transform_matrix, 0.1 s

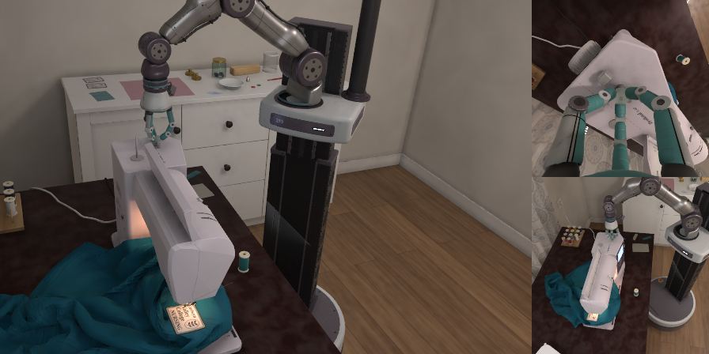R 385 -280 329, 0 0 -100, 45 89 0, 14, tips 0 -13 122, 12 7 122, -12 7 122. Camera 1460 361 898, -84 -26 -48, -34 94 8
matrix: -0.891 0.454 0.002 0.385 0.454 0.891 -0.002 -0.280 -0.003 -0.001 -1.000 0.329; gripper: 0.014; thumb: 0.000 -0.013 0.122; index: 0.012 0.007 0.122; middle: -0.012 0.007 0.122

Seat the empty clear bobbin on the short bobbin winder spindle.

matrix: -0.891 0.454 -0.001 0.385 0.454 0.891 0.000 -0.280 0.001 0.000 -1.000 0.317; gripper: 0.000; thumb: 0.000 0.001 0.115; index: -0.005 -0.003 0.111; middle: 0.005 -0.003 0.111
